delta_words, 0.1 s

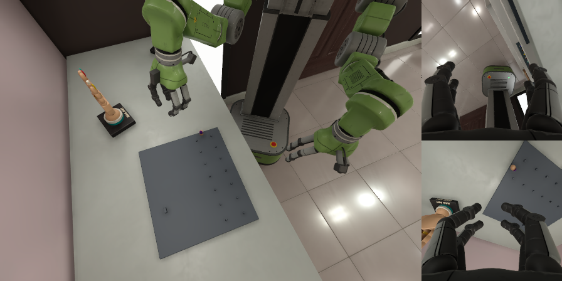R -127 447 371, -17 98 -10, 75 6 -66, 34, tips 19 -25 147, 18 25 147, -18 25 146, -18 -25 146. L 306 537 232, 0 100 0, -97 0 24, 126, tips 18 74 147, 18 -74 147, -18 -74 147, -18 74 147. Base. Camera 638, -1 87 48, 100 1 0

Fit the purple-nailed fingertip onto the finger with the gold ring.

R right 27 down 22 tipnear 1 cw 10 tipleft 1 close 1t500501500i500500499m500500500r500500500 L right 0 tipaway 0 B500500500
